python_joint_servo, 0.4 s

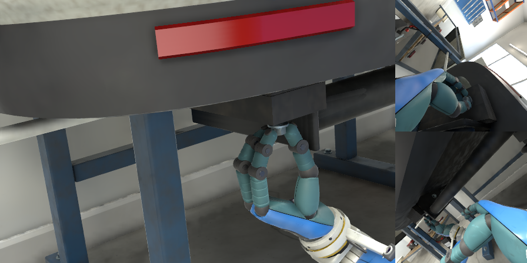R joints -25 18 -35 123 85 -15 6, 346 46 98, 12 99 1, 99 -12 0, 96, tips 15 -12 123, 21 106 124, 4 106 125. L joints 8 7 -21 73 47 101 96, 454 246 179, 0 0 100, -32 -95 -1, 10, tips 17 -32 124, 24 -59 124, 6 -56 122. Torso joints 110. Base. Camera 9 667 363, 79 -56 -27, -60 -79 -11
right.servo_j([-0.445, 0.317, -0.609, 2.141, 1.486, -0.257, 0.113])
right.gripper.move(0.096)
right.move_thumb(0.015, -0.012, 0.123)
right.move_index(0.021, 0.106, 0.124)
right.move_middle(0.004, 0.106, 0.125)
left.servo_j([0.145, 0.114, -0.369, 1.274, 0.815, 1.759, 1.670])
left.gripper.move(0.010)
left.move_thumb(0.017, -0.032, 0.124)
left.move_index(0.024, -0.059, 0.124)
left.move_middle(0.006, -0.056, 0.122)
torso.move(0.110)
base.move(0.000, 0.000, 0.000)

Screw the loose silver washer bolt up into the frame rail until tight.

right.servo_j([-0.444, 0.318, -0.610, 2.139, 1.492, -0.256, 0.107])
right.move_index(0.021, 0.106, 0.125)
left.servo_j([0.015, 0.497, -0.650, 1.565, 0.891, 1.408, 2.331])
left.move_thumb(0.017, -0.034, 0.123)
left.move_index(0.024, -0.058, 0.123)
left.move_middle(0.006, -0.058, 0.123)
